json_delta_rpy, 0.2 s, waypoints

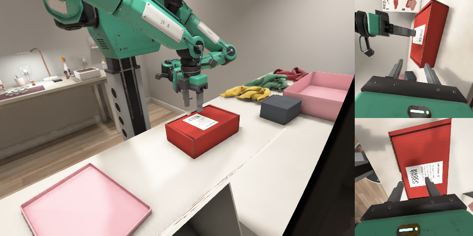R 495 -28 904, 0 0 -100, 100 -6 0, 60. L 386 67 914, 93 -19 -31, -31 6 -95, 60. Base. Camera 940 -463 1184, -69 55 -46, 66 75 -9

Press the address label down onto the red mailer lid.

{"right": {"position": {"x": -0.3, "y": -17.0, "z": 31.8}, "rotation": {"roll": 1.6, "pitch": -0.4, "yaw": -0.1}}, "left": {"position": {"x": -0.2, "y": -0.1, "z": 0.0}, "rotation": {"roll": 0.1, "pitch": -0.1, "yaw": 0.0}}, "base": {"forward": -0.1, "left": 0.0, "turn_left": 0.0}}
